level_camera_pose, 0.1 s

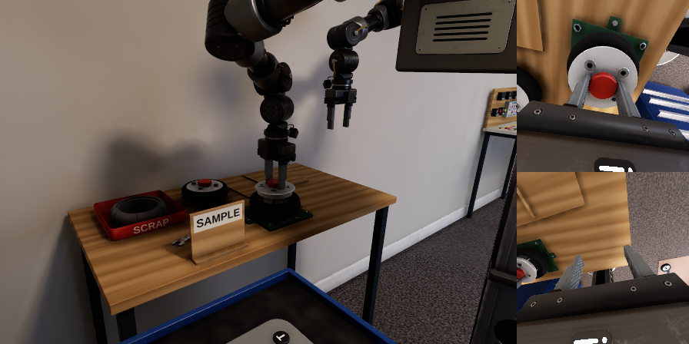R 280 188 1141, 0 100 0, 80 0 60, 70. L 51 315 891, 0 100 0, 61 0 -79, 44. Base. Camera 1255, 0 30 95, 100 -1 0
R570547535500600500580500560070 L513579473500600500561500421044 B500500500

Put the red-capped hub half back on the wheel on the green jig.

L513580473500600500561500421035
